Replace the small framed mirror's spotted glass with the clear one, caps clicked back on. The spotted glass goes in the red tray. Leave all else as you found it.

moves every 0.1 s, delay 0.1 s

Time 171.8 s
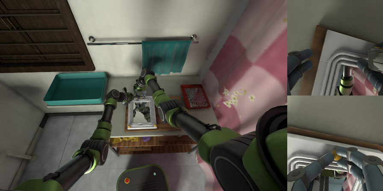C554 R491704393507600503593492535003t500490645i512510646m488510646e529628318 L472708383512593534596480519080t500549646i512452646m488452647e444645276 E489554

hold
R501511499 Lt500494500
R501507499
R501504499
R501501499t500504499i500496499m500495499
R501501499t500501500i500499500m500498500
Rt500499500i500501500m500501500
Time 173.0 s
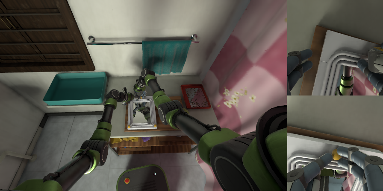C555 R491704391507600502593493535011t500485645i512513646m488513646e529629316 L472707381513593534596480518080t500549645i512452646m488452647e444645274 E489554

R500500500
R500499500i500502500m500502500
Ri500499500m500499500
R500502500i500499500
R500505499t500503500i500496500m500496500
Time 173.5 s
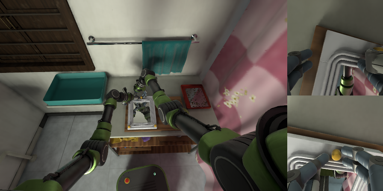C555 R491704391507600502593493535021t500481645i512519646m488519646e529629316 L472708381513593534596480518080t500549645i512452646m488452647e444646274 E489554

Rt500504500i500495500m500495500
R500503499t500504500i500495500
Rt500504500i500495500m500495500
Rt500504500i500495500m500495500
Rt500504501i500500499m500501500
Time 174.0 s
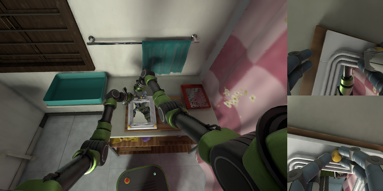C555 R491705392507600503593493535012t500486645i512514647m488514647e529629316 L472708381513593534596480518080t500549645i512452646m488452647e444646274 E489554

Rt500499500i500498499m500499499
Rt500503498i500496498m500496498
hold
R500499499 Lt500495501
R500496499
R500493499
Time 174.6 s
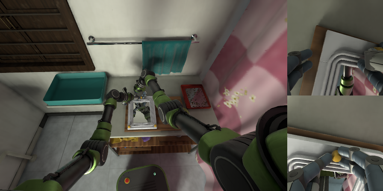C555 R491705391507600502593493535010t500487644i512514646m488513646e529629316 L472707381513593534596480518080t500549645i512452646m488452647e444646274 E489554

R500492500
R500493500
Rm500498500
Rt500501500m500499500 Lt500494501
Ri500499500
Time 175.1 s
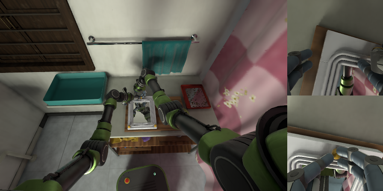C555 R491703392507600502593493535004t500489644i512511645m488511646e529629315 L472708381513593534596480518080t500549645i512452646m488452647e444646274 E489554

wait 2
Rt500499500i500501500m500501500
Rt500495501i500504501m500504501
Rt500491502i500508501m500508501
Rt500491502i500509501m500509501
hold
Rt500497500 Lt500494501
Rm500501500
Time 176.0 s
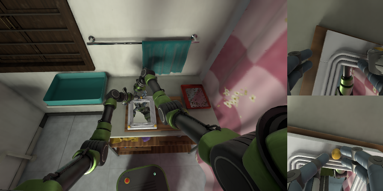C555 R491703392507600502593493535022t500480646i512519647m488519647e529629315 L472708381513593534596480518080t500549646i512452646m488452647e444646274 E489554

hold
R500493499t500492500i500507500m500507500 L500500498
R500481499t500487500i500513500m500513500 L500486498
R506470497500502502500t500488500 L494469496
R517462491501505505500 L484452492t500498500
R531465483501509508500 L470450485t500503499
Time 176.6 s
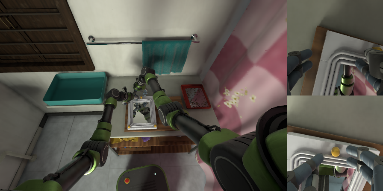C555 R491699391506600502594493535044t500469646i512530647m488530647e530631313 L472704380511594533597482519075t500544646i512452646m488452647e444646272 E489554

R542474477500513511500 L457459479t500505499
R549485474499516513500 L453471478
R553491473499517514500 L459481482
R552494473499516513500 L471488488
R550494474498515513500 L484494493
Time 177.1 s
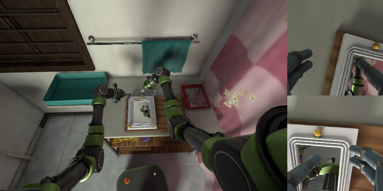C555 R507689383492600503598508517050t500466646i512533647m488533647e542643300 L456688374511594533597483519079t500549646i512452646m488452647e439649266 E489554

R544495477498514511500 L493497496
R535496482498511509500
R523498487498507506500
R512499493
hold
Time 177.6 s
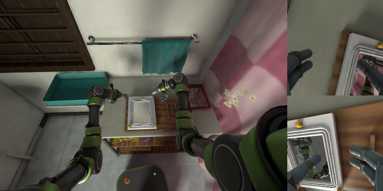C555 R524687375476597503597524499050t500466646i512533647m488533647e551650287 L452687372510594533597483519079t500549645i512452646m488452647e438649265 E489554

R501499498500501500500
hold
hold
R500500499
hold
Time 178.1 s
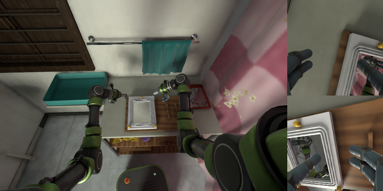C555 R525687374476597503597524498050t500466646i512533647m488533647e551650286 L452687372510594533597483519079t500549645i512452646m488452647e438649265 E489554

hold
hold
hold
hold
hold
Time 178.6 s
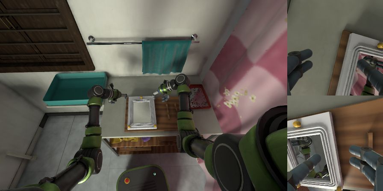C555 R525687375476597503597524498050t500466646i512533647m488533647e551650287 L452687372510594533597483519079t500549645i512452646m488452647e438649265 E489554

hold
hold
hold
hold
hold
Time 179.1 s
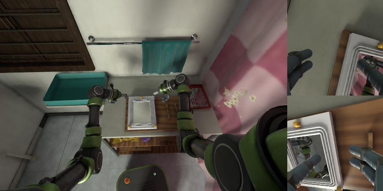C555 R525687375476597503597524498050t500466646i512533647m488533647e551650287 L452687372510594533597483519079t500549645i512452646m488452647e438649265 E489554

done
